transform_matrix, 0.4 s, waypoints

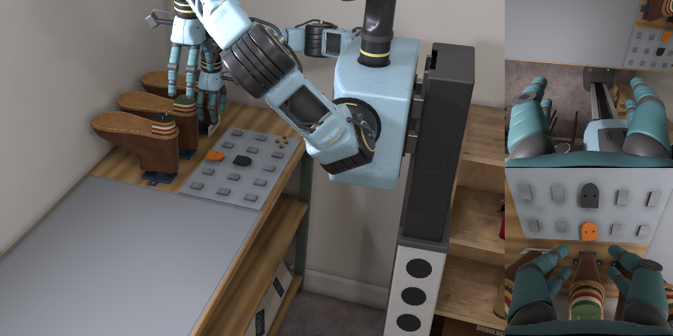R 515 -322 156, 1 0 -100, 2 100 0, 53, tips 19 -35 131, 19 35 131, -19 36 131, -19 -36 131. L 403 138 485, 0 0 -100, 0 -100 0, 112, tips 19 66 131, 19 -66 131, -19 -66 131, -19 66 131. Base. Camera -43 1357 1088, 21 -82 -54, -97 -26 2
right matrix: -1.000 0.020 0.013 0.515 0.020 1.000 -0.003 -0.322 -0.013 -0.002 -1.000 0.156; gripper: 0.053; thumb: 0.019 -0.035 0.131; index: 0.019 0.035 0.131; middle: -0.019 0.036 0.131; ring: -0.019 -0.036 0.131
left matrix: 1.000 0.000 -0.002 0.403 0.000 -1.000 0.001 0.138 -0.002 -0.001 -1.000 0.485; gripper: 0.112; thumb: 0.019 0.066 0.131; index: 0.019 -0.066 0.131; middle: -0.019 -0.066 0.131; ring: -0.019 0.066 0.131
base: 0.000 0.000 0.000

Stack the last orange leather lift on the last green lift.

right matrix: -0.999 -0.038 0.003 0.506 -0.038 0.999 0.001 -0.320 -0.003 0.001 -1.000 0.018; gripper: 0.054; middle: -0.019 0.035 0.131
left matrix: 1.000 0.001 -0.001 0.404 0.001 -1.000 0.001 0.138 -0.001 -0.001 -1.000 0.484
